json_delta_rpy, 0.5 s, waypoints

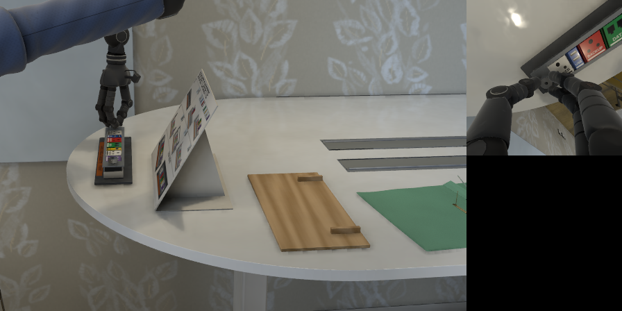R 595 356 1128, -6 -4 -100, -83 -55 7, 13, tips 0 -17 176, 15 17 177, -15 19 178. Base. Camera 26 -1664 1728, 41 85 -32, 90 -43 2

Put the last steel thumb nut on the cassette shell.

{"arm": {"position": {"x": -0.3, "y": -3.9, "z": 0.4}, "rotation": {"roll": -0.1, "pitch": 0.1, "yaw": -52.7}, "grip": 0.00, "thumb": {"thumb_x": 0.0, "thumb_y": 3.4, "thumb_z": -1.0}, "index": {"index_x": 0.0, "index_y": -0.5, "index_z": 0.1}, "middle": {"middle_x": 0.0, "middle_y": -3.8, "middle_z": -0.9}}, "base": {"forward": 0.0, "left": 0.1, "turn_left": 0.0}}
